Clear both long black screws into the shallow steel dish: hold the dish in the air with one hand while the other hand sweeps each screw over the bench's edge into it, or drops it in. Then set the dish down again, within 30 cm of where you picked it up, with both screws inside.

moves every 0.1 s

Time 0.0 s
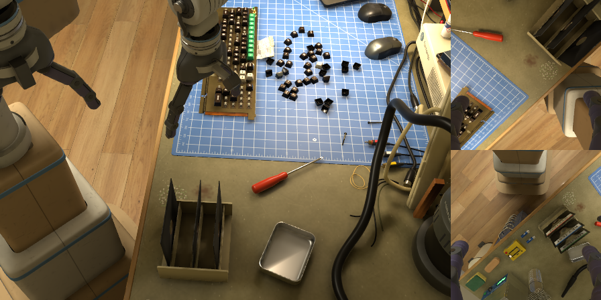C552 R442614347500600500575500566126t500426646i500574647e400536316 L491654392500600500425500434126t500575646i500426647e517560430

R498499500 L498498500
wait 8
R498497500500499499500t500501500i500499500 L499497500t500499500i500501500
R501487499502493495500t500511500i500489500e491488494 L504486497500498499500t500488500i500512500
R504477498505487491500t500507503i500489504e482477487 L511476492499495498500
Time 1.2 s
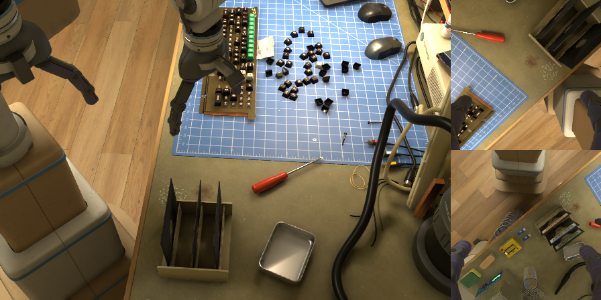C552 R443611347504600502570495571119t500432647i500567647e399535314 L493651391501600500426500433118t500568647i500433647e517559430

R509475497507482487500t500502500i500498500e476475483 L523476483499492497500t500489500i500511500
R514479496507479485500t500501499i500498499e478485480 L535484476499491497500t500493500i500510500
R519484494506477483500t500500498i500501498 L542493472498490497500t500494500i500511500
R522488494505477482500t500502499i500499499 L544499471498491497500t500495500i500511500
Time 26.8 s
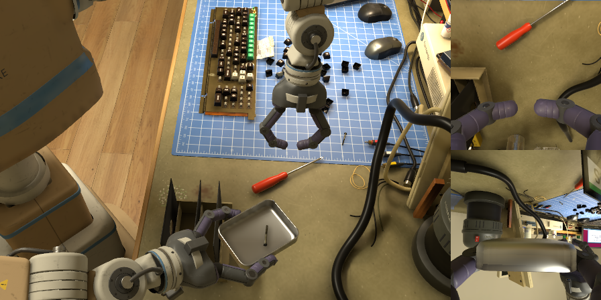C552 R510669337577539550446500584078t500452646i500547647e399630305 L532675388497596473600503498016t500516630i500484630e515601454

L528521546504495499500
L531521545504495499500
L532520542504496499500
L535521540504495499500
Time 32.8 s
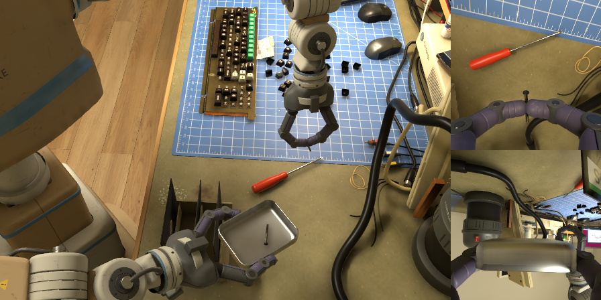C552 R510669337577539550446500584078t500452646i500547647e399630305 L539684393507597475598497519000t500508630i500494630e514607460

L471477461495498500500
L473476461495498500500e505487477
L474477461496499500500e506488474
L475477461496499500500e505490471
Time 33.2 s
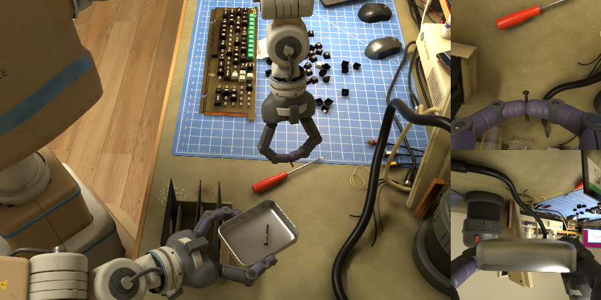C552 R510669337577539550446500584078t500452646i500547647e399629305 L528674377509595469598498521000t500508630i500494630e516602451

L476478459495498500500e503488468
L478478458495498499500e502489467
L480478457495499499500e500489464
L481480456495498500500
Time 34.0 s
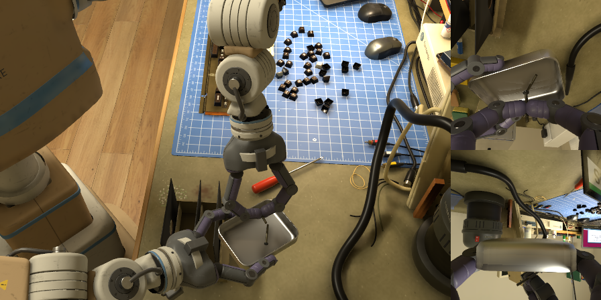C552 R510669337577539550446500584078t500452646i500547647e399630305 L514663340512589456596500527000t500508630i500494630e515596423

L497514491
L498510499498500499500
hold
hold
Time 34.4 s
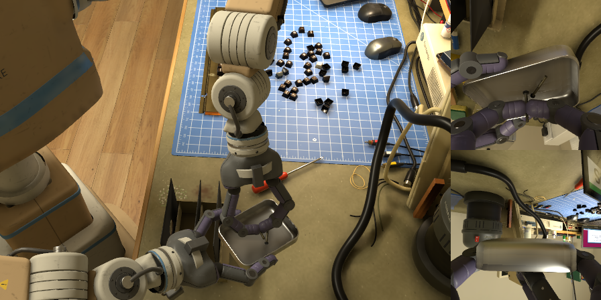C552 R510669337577539550446500584078t500452646i500547647e399630305 L513667338513588454596500528000t500508630i500494630e516599422

hold
hold
hold
L500499501
hold
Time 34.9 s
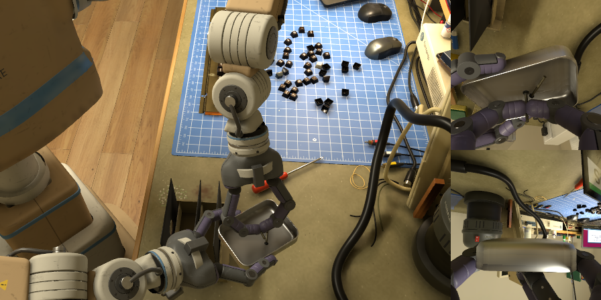C552 R510669337577539550446500584078t500452646i500547647e399630305 L514667338513588454596500528000t500508630i500494630e516599422

hold
hold
Lt500499499i500502498
Lt500501500i500501500
Lt500502500i500498500
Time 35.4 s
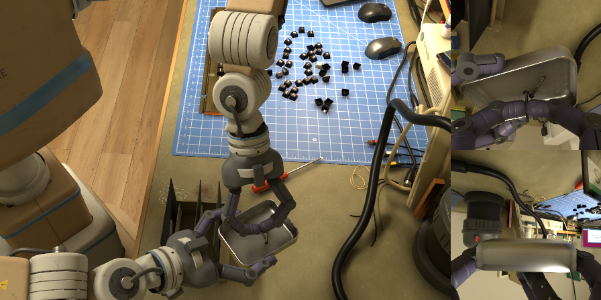C552 R510669337577539550446500584078t500452646i500547647e399630305 L514667338513588454596500528000t500508630i500494630e516599422

Lt500504500i500495500
Lt500506500i500492500
hold
hold
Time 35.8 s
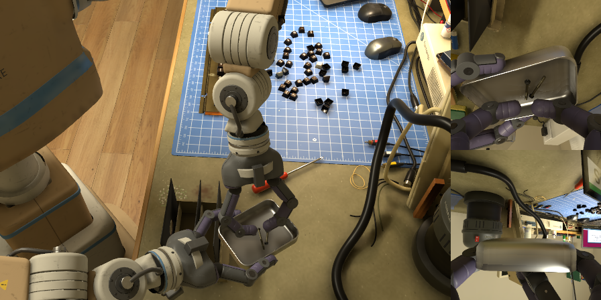C552 R510669337577539550446500584078t500452646i500547647e399630305 L514667338513588454596500528011t500514630i500487630e516599422

hold
L502495503503497502500t500504500i500495500
L507488506507493504500i500496500
L514486511511488506500e492480483
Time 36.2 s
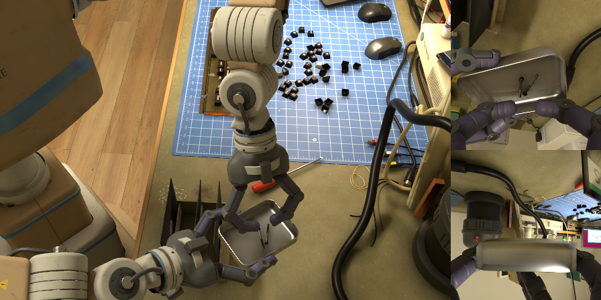C552 R510669337577539550446500584078t500452646i500547647e399630305 L516665340512591460594502534018t500518630i500483631e515597420

L520492515515484507500e489476479
L521501516515483506500e488481476
L515511513512486504500e490491478
L508516508508491502500e493498482
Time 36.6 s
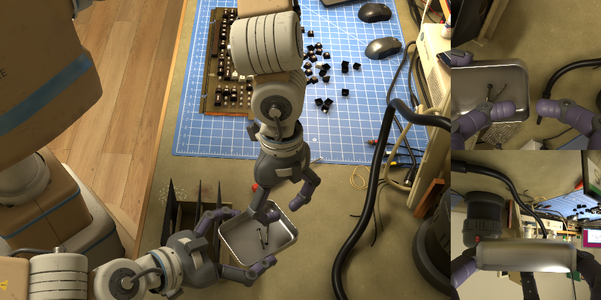C552 R510669337577539550446500584078t500452646i500547647e399630305 L524668346511598481584501554019t500518630i500482631e511590412

L503517504e497504488
L499511501t500494500i500505500e499504494
L498505501
Li500505500
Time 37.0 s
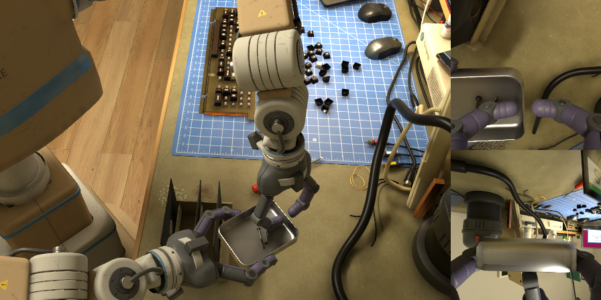C552 R510669337577539550446500584078t500452646i500547647e399630305 L525672347511598483583500556012t500514630i500485631e510590410

L498498500500499500500t500497500i500505500
Lt500498500i500505500
Lt500502500i500505500
L498499501t500501500i500502499
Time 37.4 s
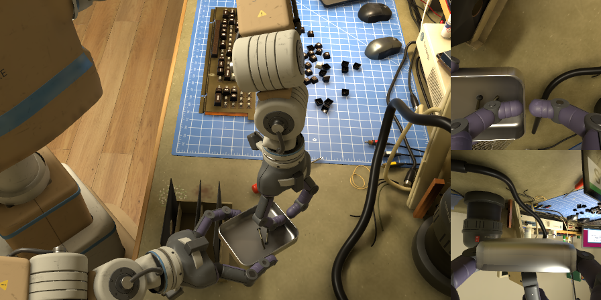C552 R510669337577539550446500584078t500452646i500547647e399630305 L525672346511598483583500556006t500512630i500490631e510590410

Lt500495497i500509494
Lt500489493i500517488
Lt500486490i500522483
Lt500490493i500520485
Lt500488493i500522485
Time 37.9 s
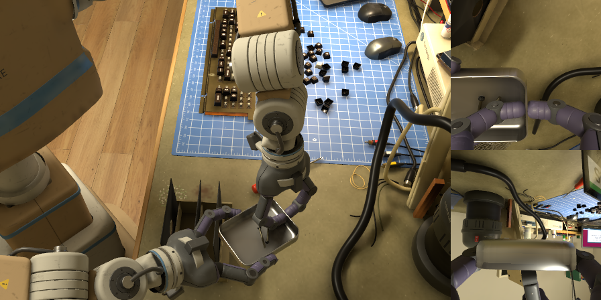C552 R510669337577539550446500584078t500452646i500547647e399630306 L525672346511598483583500556000t500508627i500493629e510590410

hold
hold
Li500522483
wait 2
Rt500517499i500476497
Rt500501500i500500501
Rt500498500i500502500
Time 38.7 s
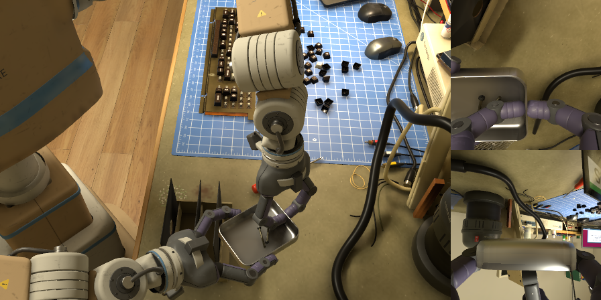C552 R510669337577539550446500584080t500452646i500548647e399630306 L525672346511598483583500556000t500507628i500493630e510590410

Rt500496500i500504500
Rt500490500i500509500
Rt500486500i500512500
Rt500491500i500509500
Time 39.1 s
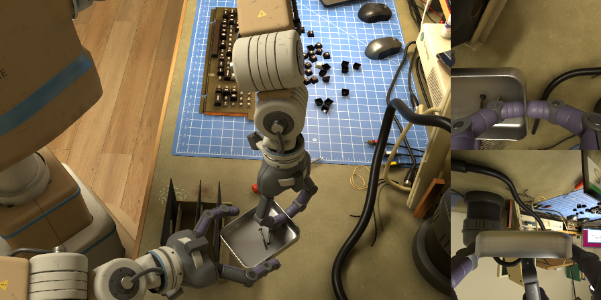C552 R510669337577539550446500584098t500441646i500556647e399630305 L525672347511598484583500556000t500507628i500493630e510590410

Rt500497500
hold
Rt500501500
R491495496
R480490489
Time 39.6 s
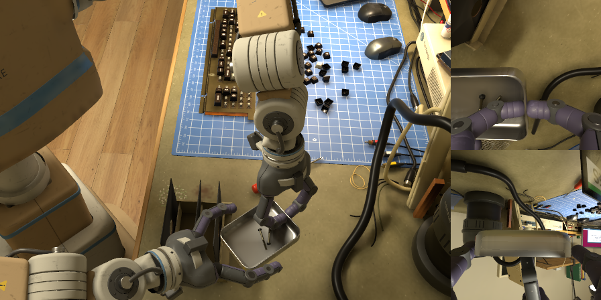C552 R509669337577539550446500584105t500439646i500561647e398630304 L525672347511598484583500556000t500507628i500493630e510590410

R471485483 L501502501500498500500
R468484482 L507509504500495500500
R470484483 L509521504500492500500
R476487486 L506535500500489500500
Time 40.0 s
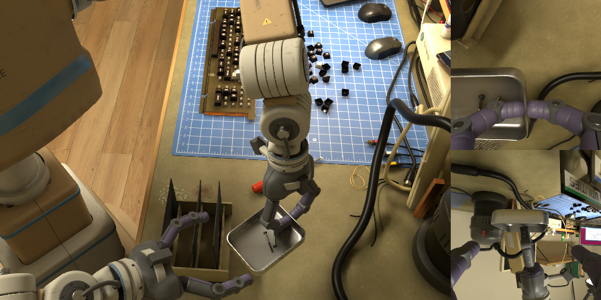C552 R497663329578539549446500584105t500439646i500561647e386630290 L528677347512598485579500562000t500507628i500493630e511593410

R483491490 L501546497500487499500
L497550495499487499500
L495549496499489500500
L496546497499490500500
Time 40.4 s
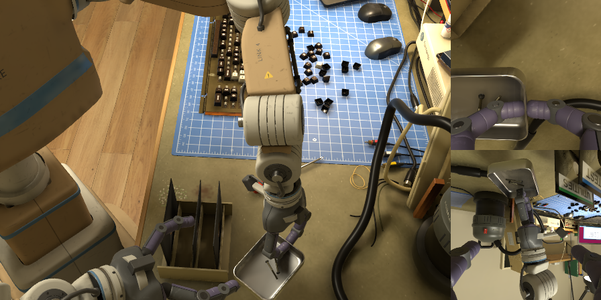C552 R493661326577539550446500584105t500439646i500561647e382629287 L528698346514598487566500575000t500507628i500493630e511607404

R498498501 L496541498500492499500
L496533499500496499500
L497523500
L498515501499500500500
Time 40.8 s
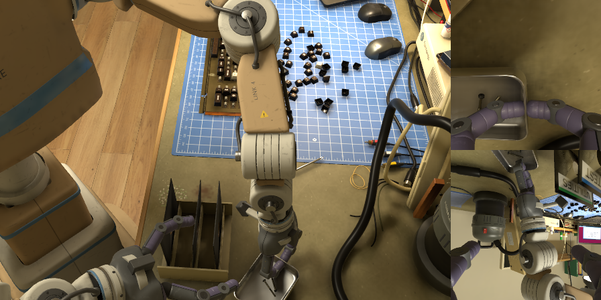C552 R493661326577539550446500584105t500439646i500561647e382629287 L527714345516598488561500579000t500507628i500493630e508617400

L499508501
L499502501
hold
hold
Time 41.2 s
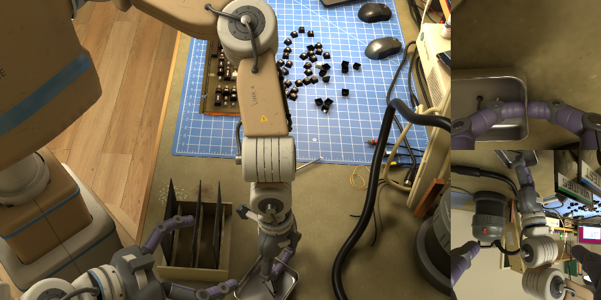C552 R493661326577539550446500584105t500439646i500561647e382629287 L527715345516598488560500580000t500508628i500493629e508619400

hold
hold
R499499500
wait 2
R499498501
hold
Lt500491494i500517488
Lt500497498i500507496
Lt500501500i500499500
Lt500503500i500497500
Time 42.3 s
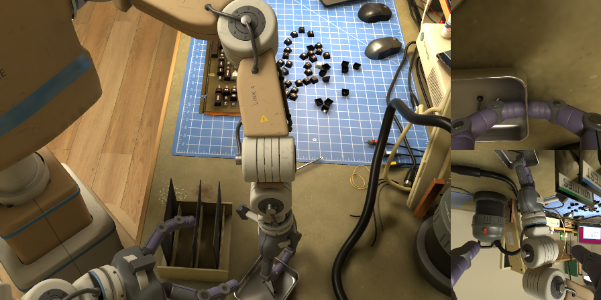C552 R493661326577539550446500584105t500439646i500561647e383629287 L527716345516598488560500580000t500508628i500493629e508619400

Lt500505500i500495500
Lt500511503i500489501
Lt500508501
Lt500505501i500494501
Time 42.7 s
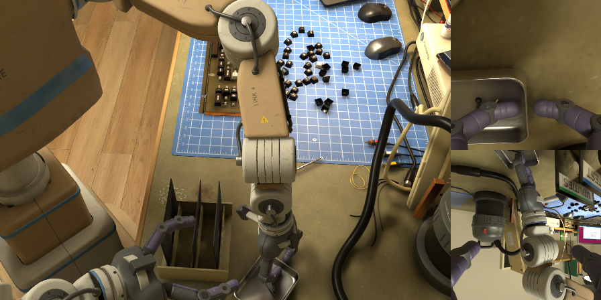C552 R493661326577539550446500584105t500439646i500561647e383629287 L527716345516598488561500580017t500518630i500484630e508619400

Li500497501
hold
L498496501i500498501
L498483501e500487498
L498467501i500499500e503479501
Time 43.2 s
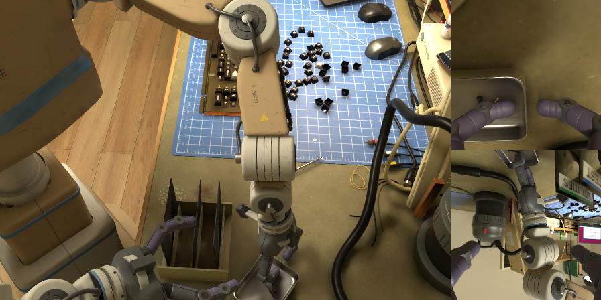C552 R493661326577539550446500584105t500439646i500561647e383629287 L527714345516598488561500580021t500519630i500481631e509617400

L498453501i500501500e504472504
L496449502
L495452502
L495461503
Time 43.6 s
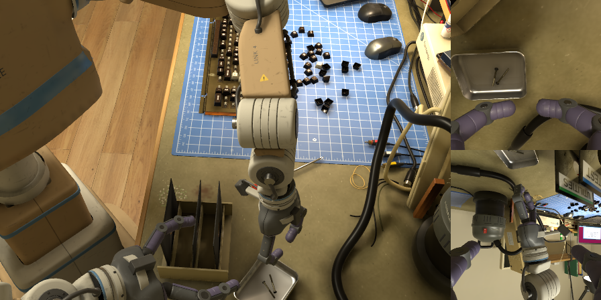C552 R493661326577539550446500584105t500439646i500561647e383629287 L526694346516598487561500580020t500519630i500482631e511604404

L497478502
L498491501
hold
hold
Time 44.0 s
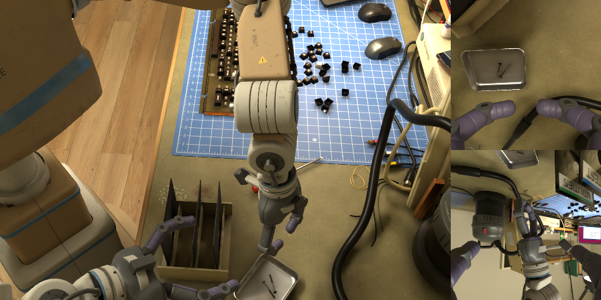C552 R493661326577539550446500584105t500439646i500561647e383629287 L526688346516598488561500580020t500519630i500482631e511601405

hold
hold
hold
hold
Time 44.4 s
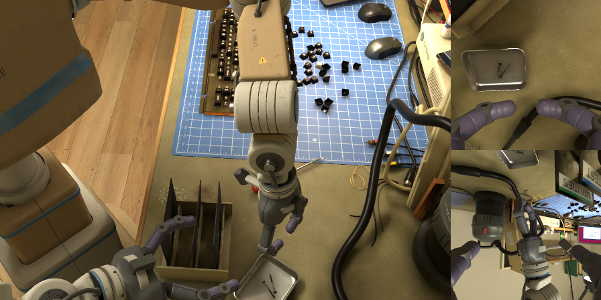C552 R493661326577539550446500584105t500439646i500561647e383629287 L526689346516598488561500580020t500519630i500482631e511601405

hold
hold
hold
hold
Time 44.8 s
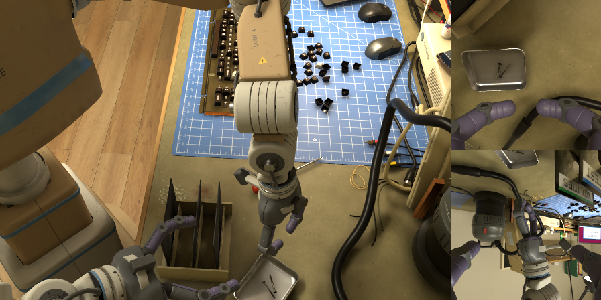C552 R493661326577539550446500584105t500439646i500561647e383629287 L526689346516598488561500580020t500519630i500482631e511601405

done
